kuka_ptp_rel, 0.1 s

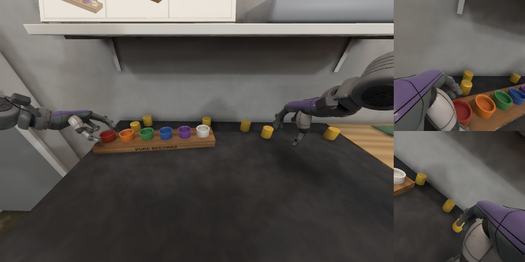R joints 140 73 -89 118 -109 68 -135, 552 -275 96, 8 0 -100, 99 8 8, 65, tips 15 6 124, 24 87 125, 6 86 125, -10 41 66. L joints 114 73 -74 79 128 -53 6, 602 327 62, -5 -72 -70, -100 4 2, 69, tips 15 -5 124, 24 -88 125, 4 -88 125, -10 -40 66. Torso joints 236. Base. Head 0 35. Camera 224 0 334, 82 0 -57, 0 -100 0

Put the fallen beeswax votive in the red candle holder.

R: GRIP(65.0)
L: PTP_REL {A1 0.65, A2 -0.04, A3 0.43, A4 -0.10, A5 -0.24, A6 -0.82, A7 0.73}
